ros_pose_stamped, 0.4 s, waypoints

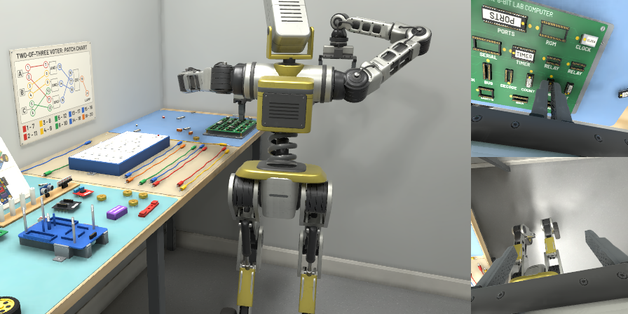R 309 -171 266, 0 -1 -100, 0 -100 1, 110. L 503 221 44, 0 0 -100, 99 -16 0, 7. Base. Camera -1616 -80 536, 94 14 -30, 16 -99 2
right_pose: {position: {x: 0.3094, y: -0.1709, z: 0.2662}, orientation: {x: 1.000, y: 0.000, z: 0.000, w: 0.004}}
right_gripper: {position: 0.1100}
left_pose: {position: {x: 0.5028, y: 0.2211, z: 0.0436}, orientation: {x: 0.762, y: 0.647, z: 0.002, w: 0.001}}
left_gripper: {position: 0.0071}
base: {forward: 0.0000, left: 0.0000, turn_left: 0.000}

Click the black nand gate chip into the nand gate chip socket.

left_pose: {position: {x: 0.5028, y: 0.2214, z: 0.0361}, orientation: {x: 0.762, y: 0.647, z: 0.002, w: 0.001}}
left_gripper: {position: 0.0000}
base: {forward: -0.0001, left: 0.0000, turn_left: 0.000}
